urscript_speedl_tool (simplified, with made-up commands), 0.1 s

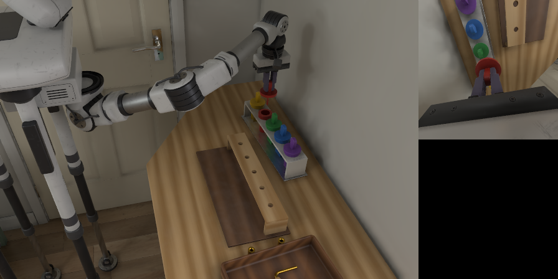R 196 705 1129, 1 100 0, -96 0 -28, 11. Camera 943, -1 64 77, 100 1 0

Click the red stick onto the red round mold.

speedl(in_tool([-0.119, -0.043, 0.149, 0.00, 0.00, 0.00]), a=5)
rq_move(255)
